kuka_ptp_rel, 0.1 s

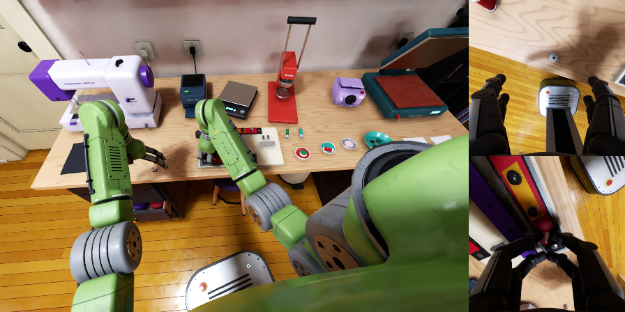R joints -10 -4 56 62 134 136 4, 534 -92 39, 9 10 -99, -73 68 0, 9, tips 18 -13 146, 18 12 146, -18 5 143, -18 -7 144. L joints -6 -5 81 35 123 144 -141, 535 147 95, 0 0 -100, 0 -100 0, 126, tips 18 74 147, 18 -74 147, -18 -74 147, -18 74 147. Torso joints 619. Camera 99 -26 693, 51 -21 -84, -37 -93 0

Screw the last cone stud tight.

R: PTP_REL {A1 -0.47, A2 0.65, A3 -1.87, A4 1.88, A5 -2.24, A6 0.49, A7 12.20}
R: GRIP(0.0)
